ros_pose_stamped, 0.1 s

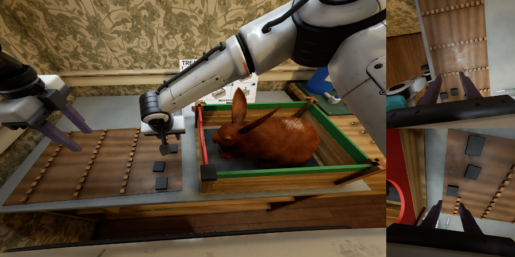R 469 73 906, 37 1 -93, -3 100 0, 51. L 389 317 1028, 0 0 -100, 100 0 0, 54. Base. Head -3 50. Camera 147 -4 1340, 64 -3 -77, -5 -100 0
right_pose: {position: {x: 0.4686, y: 0.0728, z: 0.9065}, orientation: {x: -0.013, y: 0.982, z: 0.001, w: 0.188}}
right_gripper: {position: 0.0511}
left_pose: {position: {x: 0.3888, y: 0.3175, z: 1.0277}, orientation: {x: -0.707, y: -0.707, z: 0.000, w: 0.001}}
left_gripper: {position: 0.0543}
base: {forward: 0.0000, left: 0.0000, turn_left: 0.000}
head: {pan: -0.053, tilt: 0.871}

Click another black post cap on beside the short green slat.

right_pose: {position: {x: 0.4676, y: 0.0751, z: 0.8724}, orientation: {x: -0.014, y: 0.982, z: 0.003, w: 0.190}}
left_pose: {position: {x: 0.3887, y: 0.3174, z: 1.0274}, orientation: {x: -0.707, y: -0.707, z: 0.000, w: 0.001}}
base: {forward: -0.0002, left: 0.0000, turn_left: 0.000}
head: {pan: -0.051, tilt: 0.869}
